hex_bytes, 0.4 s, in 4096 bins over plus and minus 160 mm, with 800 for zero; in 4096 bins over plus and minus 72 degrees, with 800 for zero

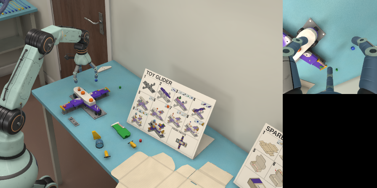R -321 1197 1884, 0 100 -1, 57 0 82, 118, tips 0 -67 146, 58 33 147, -58 34 147. Base. Camera 1300, 0 57 82, 100 0 0

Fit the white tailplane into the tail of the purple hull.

912AFC9367FD80230C61080086E80376D7A680489A7A1804800800800
